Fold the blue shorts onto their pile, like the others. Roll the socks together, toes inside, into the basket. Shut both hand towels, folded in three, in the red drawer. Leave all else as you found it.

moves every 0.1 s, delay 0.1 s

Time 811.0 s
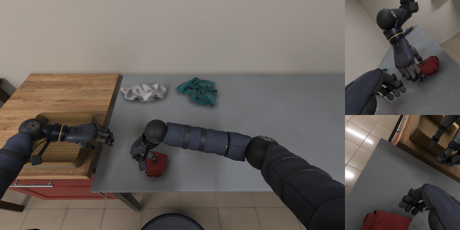C552 R473664317522597495406523524054t515512624i521581625m504581625r488582622l472584610e564611299 L431650324537593507409537484050t515485624i521421626m504421625r488421622l472418609e382612244 E500552

R495501501501500505500t500497500i500503500m500503500r500503500l500503500
R495501501501500505500t500494500i500506500m500506500r500506500l500505499
R495501501501500504500t500497500i500503500m500503500r500503500
R494500501501500503500t500494500i500506500m500506500r500506499l500504499
R494500501t500497500i500503500m500503500r500503499l500502500
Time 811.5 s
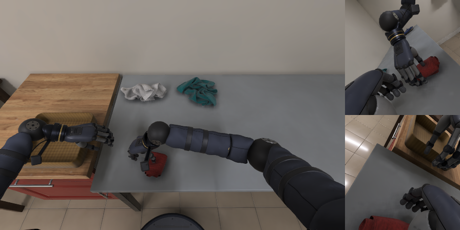C552 R470664317514599497404514525067t515506624i521588626m504588625r487588622l472590609e565613298 L431650324537593507409537484050t515485624i521421626m504421625r488421622l472418609e382612244 E500552

R493500502501500503500t500496500i500504500m500504500r500504500l500503499
R492500502501500505500t500497500i500503500m500503500r500503500l500503499
R491500502502500507500m500503500l500503499
R489499502502500508500t501498500i500502500m500502500r500502500l500502499
R491499502502500509500
